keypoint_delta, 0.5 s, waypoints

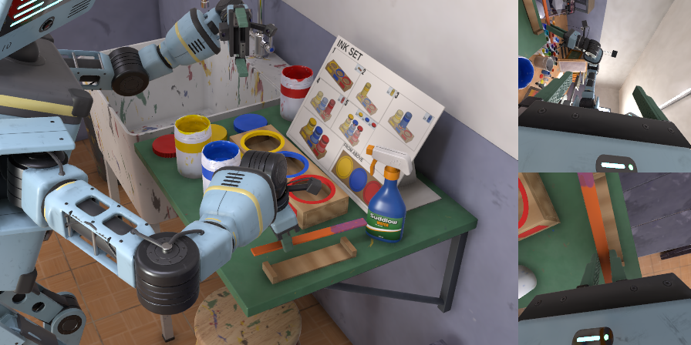R 50 925 1057, 21 97 16, 38 7 -92, 19. L -38 660 1404, 13 0 -99, 1 -100 0, 110. Base. Camera 1854, 0 58 81, 100 0 0

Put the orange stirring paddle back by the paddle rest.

R500508497512502473499498509 L500500500
